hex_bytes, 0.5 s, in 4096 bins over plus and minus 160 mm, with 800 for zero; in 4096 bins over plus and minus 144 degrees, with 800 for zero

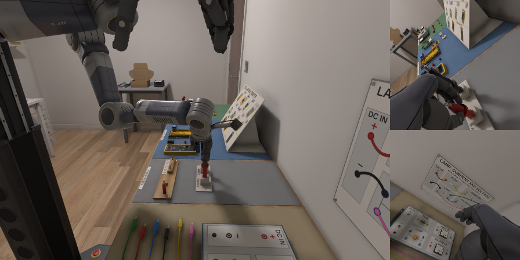R -30 -7 256, 0 100 0, 99 0 -12, 96, tips 15 -12 123, 21 106 124, 4 106 125, -13 107 122, -28 104 102. L 36 374 632, 0 100 0, -5 0 -100, 13, tips 15 -33 124, 24 -61 125, 6 -61 125, -10 -40 66, -22 -39 60. Base. Camera 482, 0 38 93, 100 0 0

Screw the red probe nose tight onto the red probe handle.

8047FB7FD8008008000008008008008008008008008008008008008008008008007FC8008017FE800B32FFF80C7927E47F98387F17FF82E7F38028027C48107F27BD800800800
